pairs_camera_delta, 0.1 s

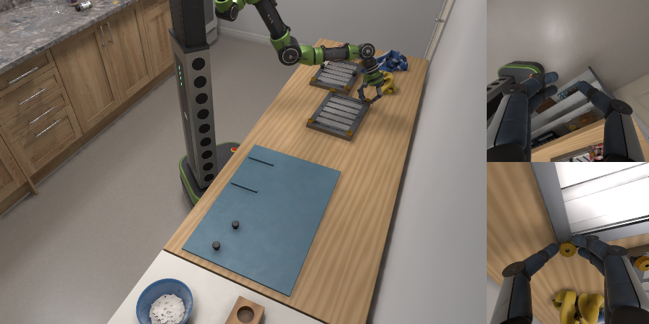R 598 -302 1754, 0 72 70, -78 -43 45, 24, tips 0 -22 144, 12 15 145, -12 23 147. L 153 -943 2290, 0 72 69, 93 -26 27, 30, tips 0 24 145, 12 -23 146, -12 -23 147. Base. Camera 1904, 0 -72 -69

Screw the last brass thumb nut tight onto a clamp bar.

R: position x=+3 y=-1 z=+1 rotation rx=+0.0 ry=+0.1 rz=+0.2 grip=-1 thumb thumb_x=+0 thumb_y=+1 thumb_z=+1 index index_x=+0 index_y=+0 index_z=+1 middle middle_x=+0 middle_y=-2 middle_z=+0 | L: position x=+0 y=+0 z=+0 grip=+1 thumb thumb_x=+0 thumb_y=-1 thumb_z=+0 index index_x=+0 index_y=+0 index_z=+0 middle middle_x=+0 middle_y=+0 middle_z=+0 | base forward=+0 left=+0 turn_left=+0.0
